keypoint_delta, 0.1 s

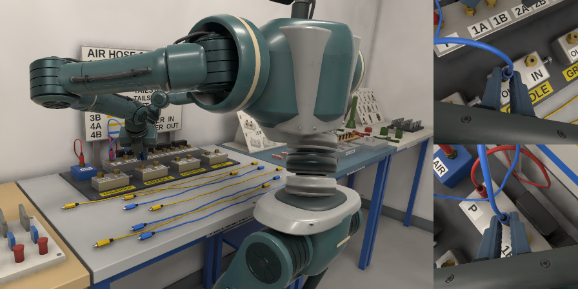R -305 322 1127, -54 83 -13, -25 -1 97, 13. L -231 323 1024, -2 81 59, 100 -2 6, 12. Base. Camera 408, 1 25 97, 100 -6 0

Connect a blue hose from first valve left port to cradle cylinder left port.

R500506500497500512503500488 L499506500488500499512500500
